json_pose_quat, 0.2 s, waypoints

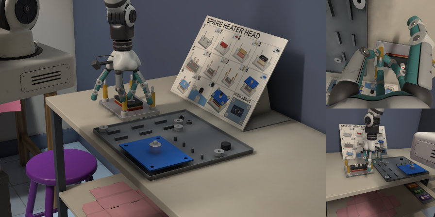R 495 139 77, 0 -3 -100, 84 55 -2, 10, tips 0 -14 146, 90 -29 145, 7 10 146, -8 10 146, -90 -29 145. Base. Camera -484 -1125 645, 63 69 -36, 74 -67 1
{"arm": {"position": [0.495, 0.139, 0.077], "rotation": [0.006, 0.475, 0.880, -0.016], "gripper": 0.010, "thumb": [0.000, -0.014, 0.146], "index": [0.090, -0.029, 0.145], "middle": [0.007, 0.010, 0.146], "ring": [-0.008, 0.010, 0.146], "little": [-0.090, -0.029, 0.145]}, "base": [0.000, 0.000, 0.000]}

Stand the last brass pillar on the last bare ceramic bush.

{"arm": {"position": [0.495, 0.139, 0.069], "rotation": [0.007, 0.475, 0.880, -0.015], "gripper": 0.000, "thumb": [0.000, 0.002, 0.136], "middle": [0.001, -0.001, 0.138], "ring": [-0.002, -0.002, 0.138], "little": [-0.089, -0.029, 0.145]}}
